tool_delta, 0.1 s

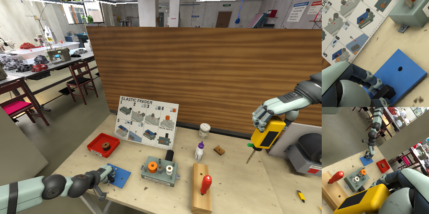R 319 269 280, 0 100 0, -99 0 13, 35, tips 15 10 105, 20 57 105, 5 58 105, -9 58 102. L -248 649 324, 3 99 10, -27 11 -96, 9, tips 12 -27 105, 20 -47 106, 5 -49 105, -8 -34 50. Base. Camera 673, 0 56 83, 100 0 0

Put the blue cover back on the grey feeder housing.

R501500499500500500485t503546483i497475489m499487495r500495499 L504497482500500500491t502488496i499507498m499504498r500500499 B500500500
